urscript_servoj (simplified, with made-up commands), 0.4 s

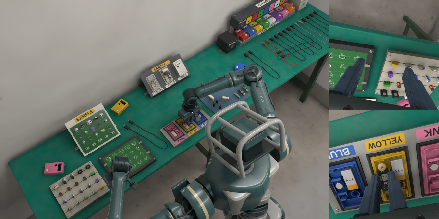R joints 107 29 -109 103 103 -77 69, 440 -95 45, 0 0 -100, 0 100 0, 12. L joints 125 90 -104 129 -91 101 -142, 344 392 133, 22 14 -97, -1 99 14, 60. Torso joints 264. Base. Camera -282 543 1474, 49 -33 -81, -60 -80 -3
right: servoj([1.8752, 0.5110, -1.9026, 1.7953, 1.7946, -1.3393, 1.2104])
right: rq_move(226)
left: servoj([2.1815, 1.5635, -1.8170, 2.2526, -1.5834, 1.7666, -2.4865])
left: rq_move(115)
set_torso([0.264])
set_base([0.000, 0.000, 0.0000])

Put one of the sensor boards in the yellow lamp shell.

right: servoj([1.8722, 0.5160, -1.8996, 1.7947, 1.7987, -1.3374, 1.2046])
right: rq_move(191)
set_base([0.000, 0.000, -0.0002])
